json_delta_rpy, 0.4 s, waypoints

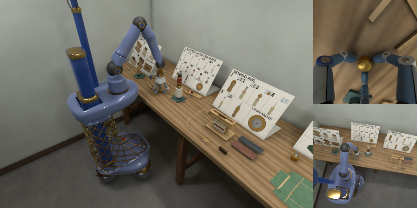R 399 -70 806, -1 0 -100, 100 -3 -1, 44, tips 0 -30 133, 26 15 133, -26 15 132. Base. Camera -375 -1141 1659, 45 66 -60, 82 -58 -3

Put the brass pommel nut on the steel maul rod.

{"arm": {"position": {"x": 0.1, "y": 0.0, "z": -2.2}, "rotation": {"roll": 0.0, "pitch": -0.1, "yaw": 0.0}, "grip": 0.28, "thumb": {"thumb_x": 0.0, "thumb_y": 4.0, "thumb_z": 0.0}, "index": {"index_x": -3.0, "index_y": -2.0, "index_z": 0.0}, "middle": {"middle_x": 2.0, "middle_y": -1.0, "middle_z": 0.0}}, "base": {"forward": 0.1, "left": 0.4, "turn_left": 0.0}}
